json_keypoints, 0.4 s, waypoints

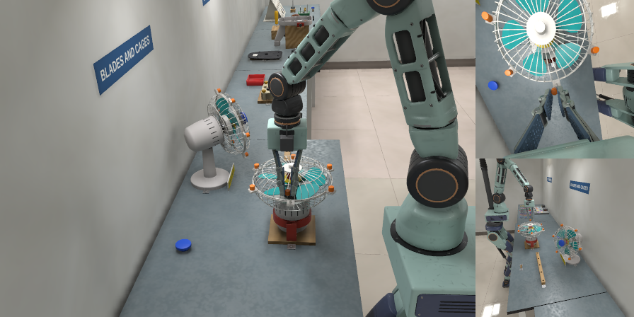R 320 -224 238, 1 0 -100, -100 2 -1, 14. Base. Camera 312 810 863, 11 -88 -46, -99 -10 -6
{"arm": {"points": [319.5, -223.9, 357.8, 337.4, -224.3, 237.9, 303.5, -223.5, 237.7]}, "base": [0.0, 0.0, 0.000]}

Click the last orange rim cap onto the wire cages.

{"arm": {"points": [314.6, -226.7, 350.5, 324.7, -228.1, 230.5, 304.7, -227.2, 230.5]}, "base": [0.0, -0.1, 0.000]}
